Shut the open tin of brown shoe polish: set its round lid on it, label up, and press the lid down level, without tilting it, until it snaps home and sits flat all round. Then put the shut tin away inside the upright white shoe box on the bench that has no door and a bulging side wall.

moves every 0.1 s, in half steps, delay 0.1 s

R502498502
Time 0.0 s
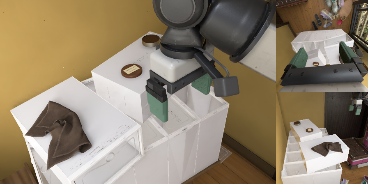C539 R515573339500600500420500440094e535535330

R497502514
R491510533500502500500
R481518557500504500500
R475526578500506500500
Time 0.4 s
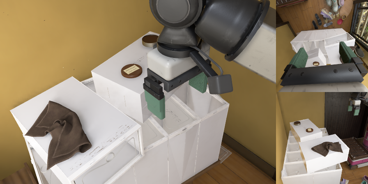C539 R513574343500600500419501441094e534536333

R469530594500508500500
R467534601500508500500
R466534601500508500500
R467534601500508502500
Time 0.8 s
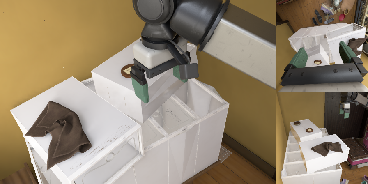C539 R507581362501600500416501445094e528541349

R466536601500508502500
R467534603500508500500
R466534601500508500500
R467536603500508500500
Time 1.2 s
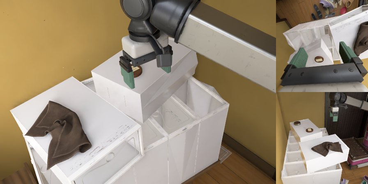C539 R499589383500600500413500450094e520548368

R466534601500508500500
R465536603502508500500
R466534601502508500500
R467534601500508500500
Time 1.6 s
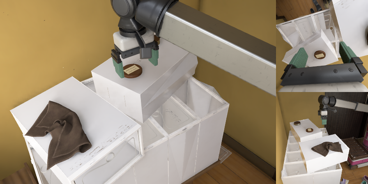C539 R492597404500600500411500455094e512555388

R468534599500508500500
R469534594500508500500
R474532582
R477534567
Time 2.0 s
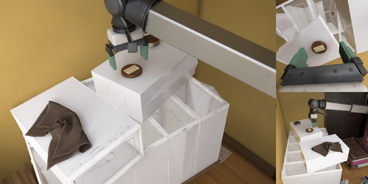C539 R485604424500600500408500460094e505561407

R483528548
R491520533
R496512520
hold
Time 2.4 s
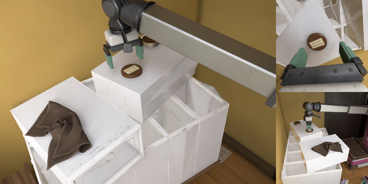C539 R482610433500600500408500460094e501567417

hold
R502498502
hold
hold
hold
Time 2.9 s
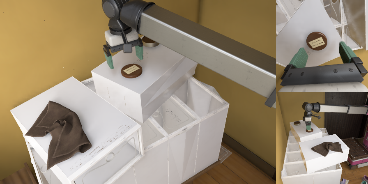C539 R482610434500600500408500460094e501568419

hold
hold
R502496500
hold
R502496500
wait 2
R503500503
R513514507
R522530511
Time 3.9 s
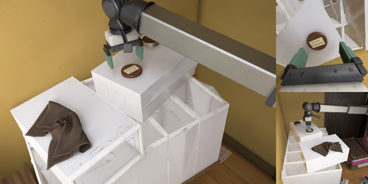C539 R482610434500600500408500460094e501567419

R524542511
R519546508
R509538504
R504526501
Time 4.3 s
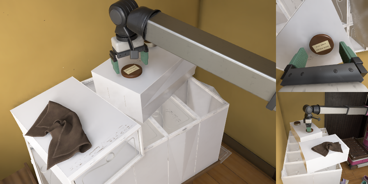C539 R486618436500600500408500460094e505575420

R502512500
hold
hold
R502498500500502502491
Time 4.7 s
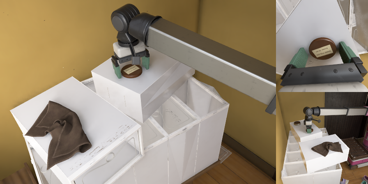C539 R486622436500600500408500460094e505578420

hold
R502498500500500500500
hold
R500498502500500500460
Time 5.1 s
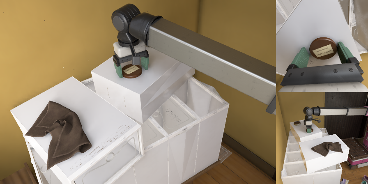C539 R487622436500600500408500461085e506578420

R500498502500500500460
R500498500500500500490
R502498500500500500490
R502498500500500500490
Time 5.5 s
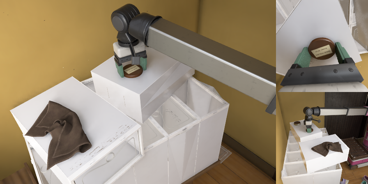C539 R486622436500600500408500461073e505579420

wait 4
R502480509
R506458518
R515440536
R523436554
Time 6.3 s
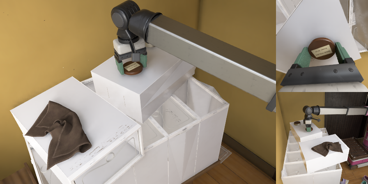C539 R487619437500600500408500461073e506575422

R532452579
R537474594
R539492603
R539494603
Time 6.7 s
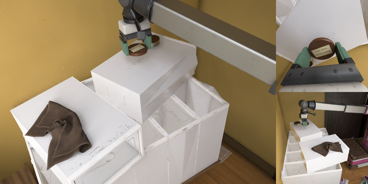C539 R493609452500600500408500461073e511567435

R538494598
R537494592
R532494579
R525496565
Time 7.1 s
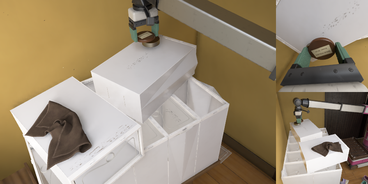C539 R500608472500600500408500461073e517566454

R518496547
R513496534
R507496516
hold
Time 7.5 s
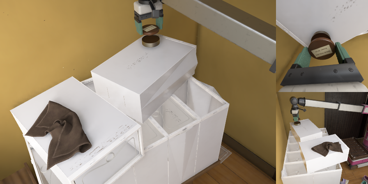C539 R504608482500600500408500461073e520565464

hold
R500498500
hold
hold
R502498500
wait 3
R502514498
R502530498
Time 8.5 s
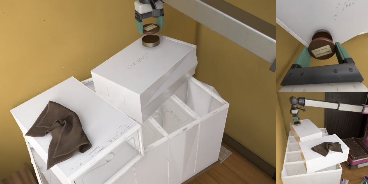C539 R505608484500600500408500461073e521565465

R503540497
R502536498
R502530498
R502522500
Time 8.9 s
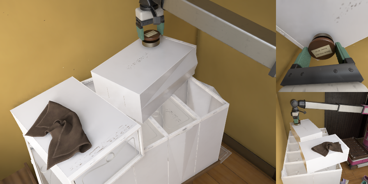C539 R505615483500600500408500461073e521572464

R500512500
R500506500
R500508500
R500512500
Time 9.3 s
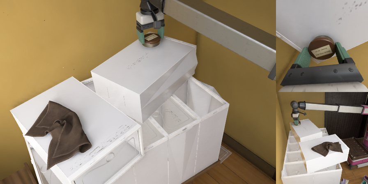C539 R505618483500600500408500461073e522575464

R500516500
R500518500
R500522500500500498500
R500526500
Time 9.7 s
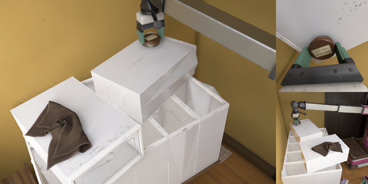C539 R505618483499600500408499461073e522575465

R502530500
R502532500
hold
hold
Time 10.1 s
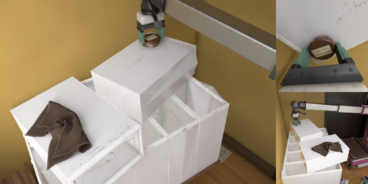C539 R505619483497600499408497461073e522575465

R500514500
R500498500
R500492500
R498490500
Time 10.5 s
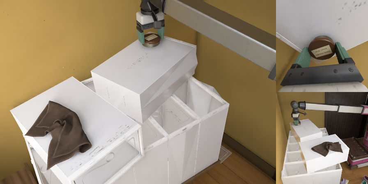C539 R505618483499600500408499461073e522575465

R498490500
hold
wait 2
R500500502
R498502502
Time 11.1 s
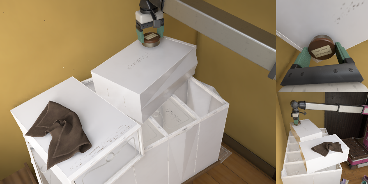C539 R505617483500600500408500461073e521574464

R498504502
R500504500
R502504500
R500504500
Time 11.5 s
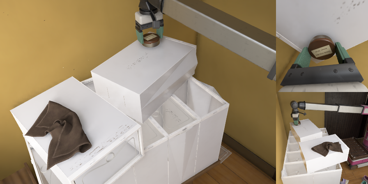C539 R504618483500600500408500461073e521574464

R500508500
R500508500
R502510500
R502514500
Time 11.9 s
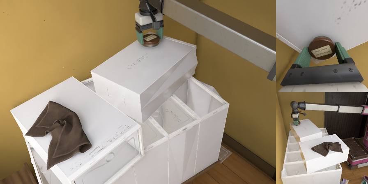C539 R504619483500600500408500461073e521575464

R502516500
R500520500
R500522500
R500526500
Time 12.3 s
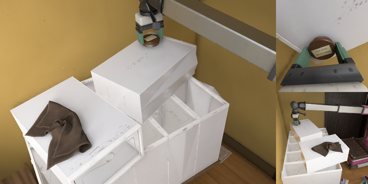C539 R505619483500600501408500461073e521576464

hold
hold
R500510500
R502496498
R508478492
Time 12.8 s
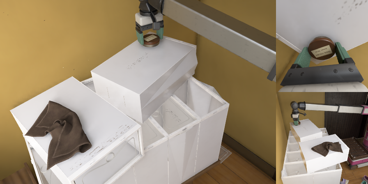C539 R505619483500600500408500461073e521576464

R519462480
R539462455
R555474434
R569486419
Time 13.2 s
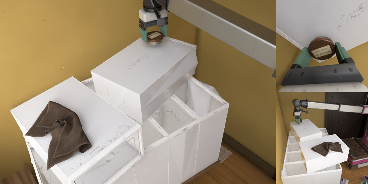C539 R510614477500600500408500461073e525571460

R572492415
R575498412
R574500414
R574500414
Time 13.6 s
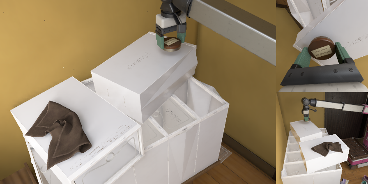C539 R525613459500600500408500461073e539570443

R572500413
R572510415
R568526423
R549558443
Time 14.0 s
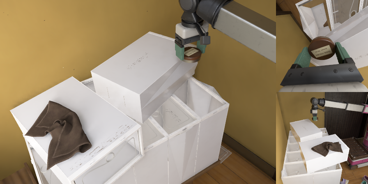C539 R540615441500600500408500461073e554571425

R528588465
R511602486
R505600495
R502588498
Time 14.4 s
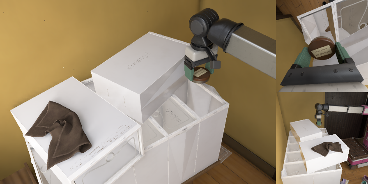C539 R545633435500600500408500461073e562586417

R502572498
R502550500
R502532500
R502516500
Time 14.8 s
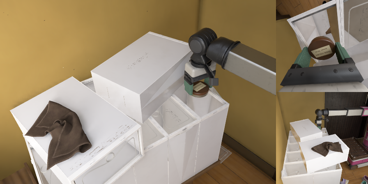C539 R545647434500600500408500461073e562601416

R500504500
hold
hold
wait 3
R502508502500502500500
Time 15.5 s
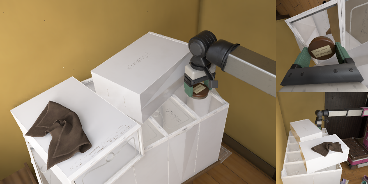C539 R545648434500600500408500461073e562603416

R501520504502506500500
R496536509
R493550515503502503500
R490562518503500503500
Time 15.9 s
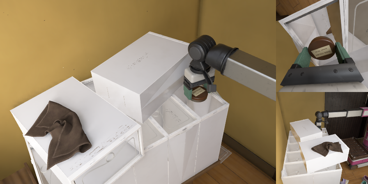C539 R545654436500600501407500463073e562607416

R490566518504500501500
R490564516504500501500
R492562517504500501500
R493554515
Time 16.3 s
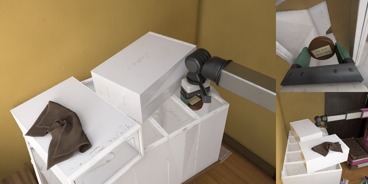C539 R543668439498600504407500463073e561619419

R493548513
R493540513
R495536511
R496532507
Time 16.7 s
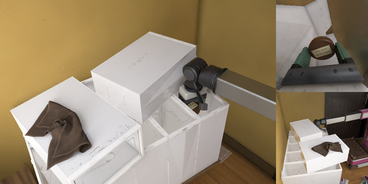C539 R541678442498600504407500463073e559629421

R497528505
R499526504
R500526500
R502528498
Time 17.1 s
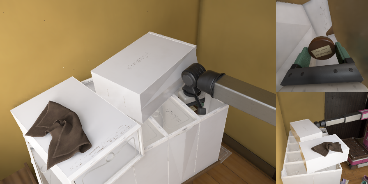C539 R541684443498600505407500463073e558635422

R500532498498500500500
R503534497496500499500
R503532497494500499500
R503528495494500499500
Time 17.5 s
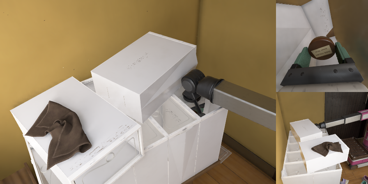C539 R541691442499600503407500463073e558641422

R503526497
R503520497498500500500
R500512498498500500500
hold
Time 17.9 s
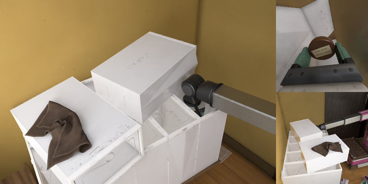C539 R542697441500600500407500463073e559646423

hold
R502498500
hold
R500498500500500500510
R500498500500500500507
hold
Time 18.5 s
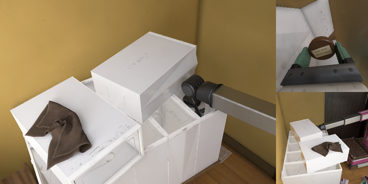C539 R542697441500600500407500463073e559647423

hold
R500496500
R500490502
R499482504502500500500
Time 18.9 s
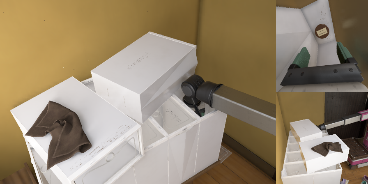C539 R542697441500600500407500463080e559647423

R499472506504500501500
R497464505506500501500
R497460505505500503500
R497458505505500503500
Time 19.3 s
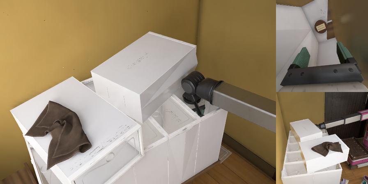C539 R541692442499600502407500463080e558642422

R499458504
R500460502
R502464498
R503464495
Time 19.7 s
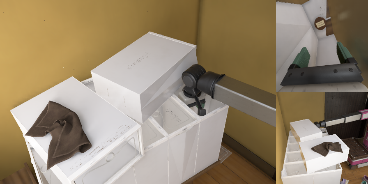C539 R541685443498600505407500463080e559635422

R506458491
R506450489
R509440486
R510430482498500500500
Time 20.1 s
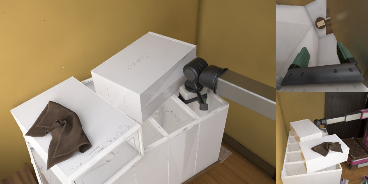C539 R542675441498600505407500463080e560627420

R513418480497500497500
R513408478495500497514
R513400476494500499500
R516400475494500499500
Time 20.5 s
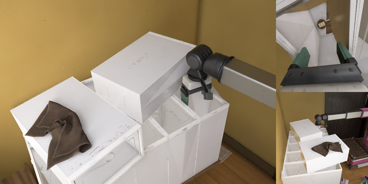C539 R544662438499600503407500463080e561613417

R513410480
R509424486
R504446493
R503466497
